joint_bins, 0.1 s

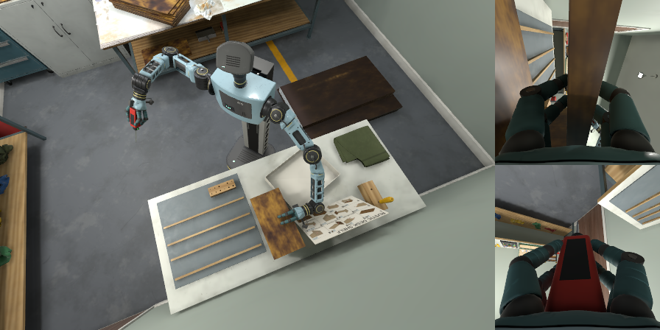R joints 103 106 -80 126 79 -67 -62, 462 -440 413, 74 -7 -67, 9 100 0, 35, tips 19 -27 129, 19 24 129, -19 25 130, -19 -24 130. L joints 38 69 -77 43 -151 -79 55, 513 500 195, 76 -64 4, 1 8 100, 10, tips 18 11 130, 19 -15 130, -19 -18 131, -19 9 131. Torso joints 771. Base. Camera 653 422 1335, -27 -20 -94, -49 87 -4

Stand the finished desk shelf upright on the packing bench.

128 127 128 128 128 128 128 45 128 128 128 128 128 128 128 128 128 128 128 127 127 130 128 132 129 132 124 36 128 130 128 128 126 128 128 126 128 128 130 128 128 128 128 128
